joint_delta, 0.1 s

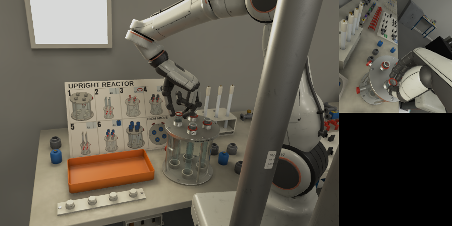R joints -39 13 102 -62 114 104, 458 183 239, 0 0 -100, -14 -99 0, 22, tips 21 43 177, 34 86 178, 9 87 177, -14 58 91, -30 56 82. Torso joints 494. Base. Camera -405 374 642, 89 -16 -42, -15 -99 7

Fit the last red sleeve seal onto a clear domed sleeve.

R501503504506487510498t500501500i500500500m500500500r500499501l500500500
